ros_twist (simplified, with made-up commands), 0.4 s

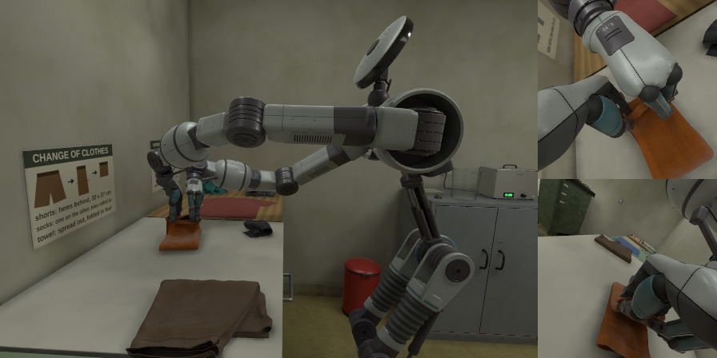R 783 -87 933, -4 30 -95, -12 95 30, 0, tips 23 42 153, 31 60 154, 10 59 154. L 869 -79 930, -4 29 -96, -10 95 30, 1, tips 23 -49 153, 30 -72 154, 6 -68 154. Base. Camera 428 1073 1291, 5 -99 -16, -100 -5 2

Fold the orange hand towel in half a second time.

right_twist: {linear: {x: 0.012, y: -0.068, z: -0.066}, angular: {x: 0.07, y: 0.01, z: 0.01}}
right_gripper: {position: 0.000}
right_thumb: {thumb_x: 0.000, thumb_y: 0.000, thumb_z: 0.000}
right_index: {index_x: 0.000, index_y: 0.000, index_z: 0.000}
right_middle: {middle_x: 0.000, middle_y: 0.000, middle_z: 0.000}
left_twist: {linear: {x: 0.010, y: -0.067, z: -0.067}, angular: {x: 0.04, y: 0.00, z: 0.03}}
left_gripper: {position: 0.000}
left_thumb: {thumb_x: 0.000, thumb_y: 0.000, thumb_z: 0.000}
left_index: {index_x: 0.000, index_y: 0.000, index_z: 0.000}
left_middle: {middle_x: 0.000, middle_y: 0.000, middle_z: 0.000}
cmd_vel: {linear: {x: -0.001, y: 0.001}, angular: {z: 0.002}}
